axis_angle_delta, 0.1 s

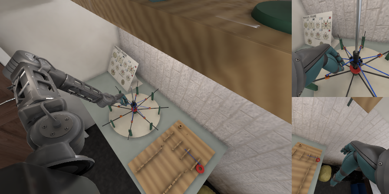R 362 -49 1300, 0 0 -100, 100 0 0, 96, tips 15 -12 123, 21 106 124, 4 106 125, -13 107 122. L 259 613 906, 34 -18 -92, -48 -87 -1, 0, tips 14 -38 125, 24 -53 126, 6 -53 126, -10 -41 61. Base. Camera 190 70 1641, 25 58 -78, 92 -40 0

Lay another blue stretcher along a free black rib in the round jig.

right position: 0.0 0.0 0.0
left position: 0.0 0.0 -0.7; rotation: 0.40 0.92 0.00 1.5; thumb: 0.0 -0.6 -0.2; index: 0.0 0.2 -0.1; middle: 0.0 0.4 -0.2; ring: 0.0 0.0 0.0
